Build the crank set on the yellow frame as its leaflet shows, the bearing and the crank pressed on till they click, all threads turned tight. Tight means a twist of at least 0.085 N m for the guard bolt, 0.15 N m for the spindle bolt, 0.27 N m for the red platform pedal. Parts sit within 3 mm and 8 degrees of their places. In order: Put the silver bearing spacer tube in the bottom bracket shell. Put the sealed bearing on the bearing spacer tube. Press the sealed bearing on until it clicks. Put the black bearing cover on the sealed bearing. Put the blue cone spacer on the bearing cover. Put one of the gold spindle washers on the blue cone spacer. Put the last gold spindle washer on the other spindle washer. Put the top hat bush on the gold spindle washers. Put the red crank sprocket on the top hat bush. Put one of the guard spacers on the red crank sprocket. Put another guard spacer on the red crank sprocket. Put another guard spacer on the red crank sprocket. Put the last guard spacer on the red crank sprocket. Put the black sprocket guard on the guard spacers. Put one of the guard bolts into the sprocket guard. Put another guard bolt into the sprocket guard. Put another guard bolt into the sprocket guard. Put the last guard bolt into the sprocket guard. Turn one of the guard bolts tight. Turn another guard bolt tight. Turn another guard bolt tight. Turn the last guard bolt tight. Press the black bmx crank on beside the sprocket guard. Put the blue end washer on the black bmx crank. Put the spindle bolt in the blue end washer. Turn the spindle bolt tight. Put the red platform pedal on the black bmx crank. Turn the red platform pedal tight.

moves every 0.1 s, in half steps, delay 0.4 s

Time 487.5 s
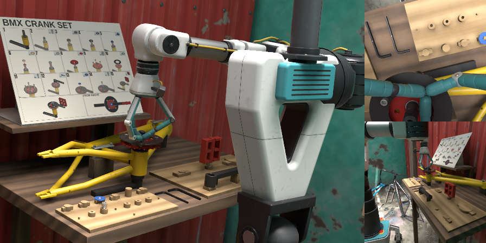C513 R481602611500600500400500492003t500493666i507504667m492505667e568536638

R500496496500372500500t500499501i501500500e502498500
R500496496500372500500t500499501
R500496496500370500500t500499501
R500500496500370500500
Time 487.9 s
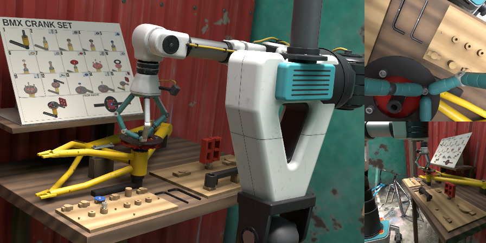C513 R481602611500600500433500425010t500489666i510506667m490506667e568537638

R500500498500370500500
R500500496500372500500e504500502
R500498496500372500500
R500498496500372500500
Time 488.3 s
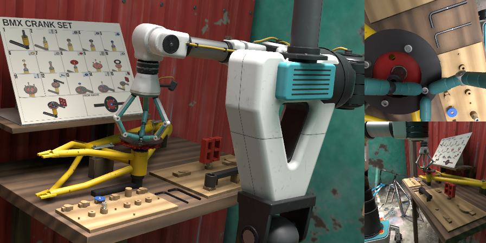C513 R481602610500600500518500402011t500488667i511506667m490506667e568537638

R500498498500372500500
R500498498500378500500
R500498496500416502500e502498500
R500498496500458502500
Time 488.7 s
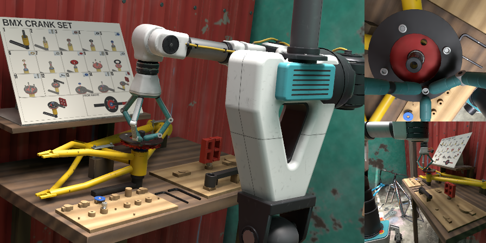C513 R481602610500600500584499445011t500488667i511506667m490506667e568537638

hold
hold
hold
hold
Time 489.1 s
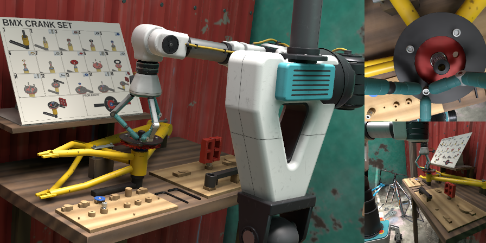C513 R481602610500600500600500507011t500488667i511506667m490506667e568537638

R500496500
hold
R500496500502500498500
hold
hold
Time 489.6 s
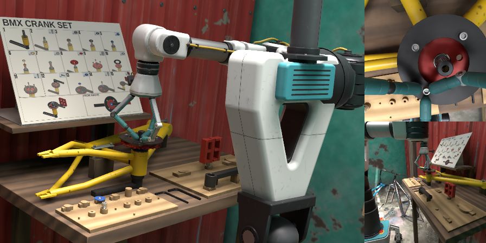C513 R481602610500600500600500510011t500488667i511506667m490506667e568537638

R500498496500500500500
hold
hold
R498498498500502500500t500505500i496498500m504497500
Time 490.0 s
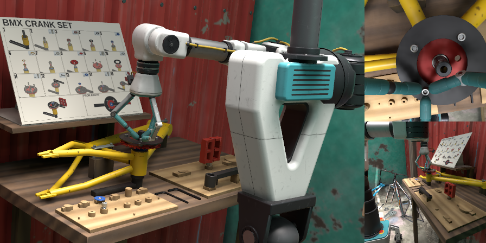C513 R481602611501600500600499510011t500488667i511506667m490506667e568536638

hold
R500498498500504500500t500505500i496498500
R500498496500512500500t500501500i500501500m500500501
R500500496500548500500t500503498i496498498m505498498
R498500496500588500500i495498497m505497497
R498498496500616500500t500503498i495497497m505497497
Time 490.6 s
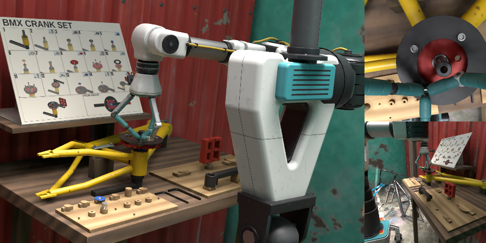C513 R481602611501600500600499509004t500492667i508504667m492504667e568537638

R498498496502626500500t500503498i494497497m506497496e500498500
R500500496502628500500t500504498m507496496
R500498496500628500500t500505498i493496496
R500498498500628500500t500505497i492496495m508496495
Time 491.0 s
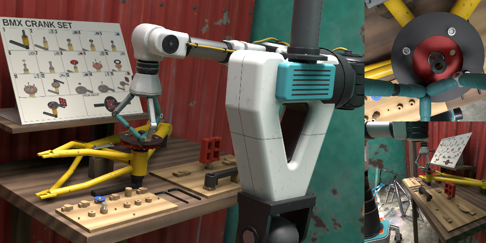C513 R481602611500600500596500473002t500494666i507504667m493504667e568537638

R500498498500628500500t500506497i491495495m509495495e506498502
R500500498500628500500t500506496i491495494m510495494
R500500498500628500500t500507496i490494494m510494494
R500500498500628500500i489494493m511494493
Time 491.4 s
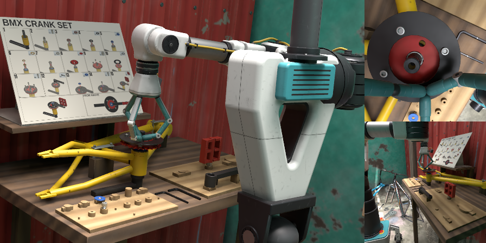C513 R481602610500600500557500418002t500494666i507504667m493504667e568537638

R500498498500628500500t500508495i488493493m512493493e500498500
R500500498500628500500
R500500498500628500500
R502500498500628498500
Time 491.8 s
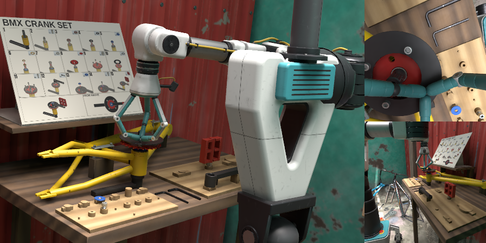C513 R481602611500600500480500402002t500494666i507504667m493504667e568537638

R502500498500622498500e500498500
R500500498500584500500
R500498498500542500500
hold
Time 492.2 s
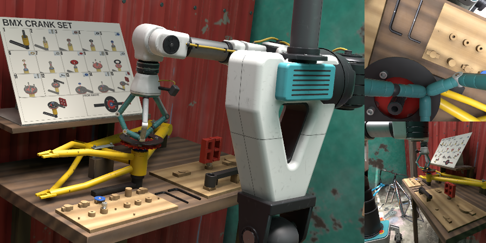C513 R481602611499600500416500446002t500494666i507504667m493504667e568537639

hold
hold
R500500498500498500500t500507496i491494494m510495494
R500500498500490500500t500502498i497498498m503498498
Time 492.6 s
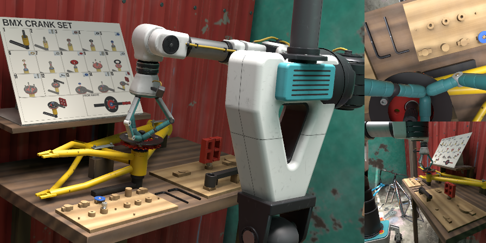C513 R481602611500600500400500501002t500494666i507504667m493504667e568536638

R500500498500452500500t500499500i501500500m500500501
R500498498500412500500t500498500i501501500m499501500
R498498498500384500500t500498500i502501500m498502500
R498498496500374500500t500497500i502502500m497502500e500500500
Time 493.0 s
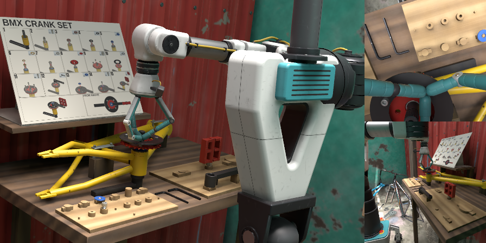C513 R481602611500600500400500500002t500494666i507504667m493504667e568536638

R498498496500372500500t500497500i503502500
R500496496500370502500t500497500i501501500
R500496496500370502500t500498501e502500500
R500496498502370500500
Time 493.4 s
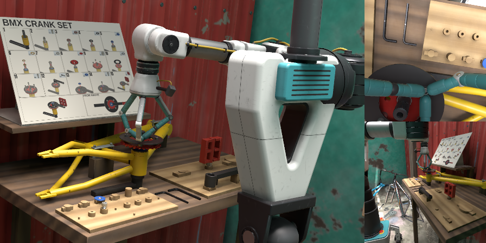C513 R481602611500600500420500441007t500492666i509505667m491506667e568537638

R500498496502372500500t500499501
R500500496500372500500
R500500496500372500500e506502502
R500500498500372500500
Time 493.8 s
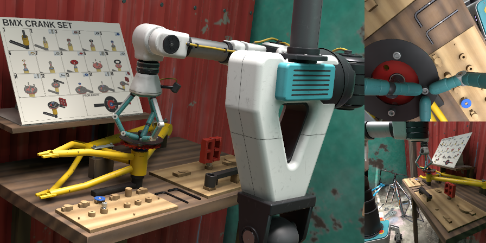C513 R481602611500600500488500401011t500488667i511506667m490506667e568536638

R500498496502370500500
R500498496500370500500
R500498496500370500500e506500502
R500498498500380500500
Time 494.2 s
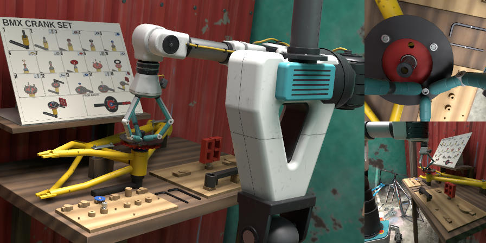C513 R481602611500600500563500422011t500488667i511506667m490506667e568537638

R500498498500416500500
hold
R500498496500488500500
hold
